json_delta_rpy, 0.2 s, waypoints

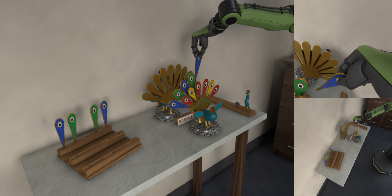R 461 -525 1110, 0 -24 -97, 49 -85 21, 0, tips 15 40 124, 24 54 126, 6 54 126, -10 37 60. Base. Camera 752 442 1317, -6 -93 -37, -99 8 -6

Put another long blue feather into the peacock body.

{"arm": {"position": {"x": 1.5, "y": 6.6, "z": -10.8}, "rotation": {"roll": 1.7, "pitch": 2.1, "yaw": 0.0}, "thumb": {"thumb_x": 1.8, "thumb_y": 11.7, "thumb_z": -3.7}, "index": {"index_x": -1.1, "index_y": -4.4, "index_z": -1.2}, "middle": {"middle_x": -0.6, "middle_y": -5.2, "middle_z": -2.1}, "ring": {"ring_x": 0.0, "ring_y": 0.0, "ring_z": 0.1}}}
